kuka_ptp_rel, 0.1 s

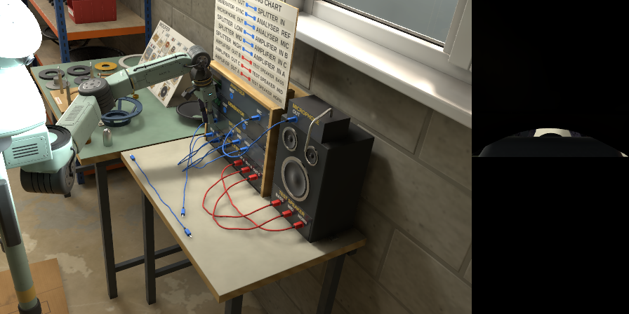R joints -58 98 78 65 -90 -92 -8, 846 267 141, 21 0 -98, -1 -100 -1, 11. Torso joints 618. Base. Camera 69 -1115 954, 47 71 -52, 86 -51 7

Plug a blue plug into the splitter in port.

PTP_REL {A1 0.12, A2 -0.05, A3 -0.03, A4 -0.26, A5 -0.08, A6 -0.07, A7 0.03}
GRIP(21.0)
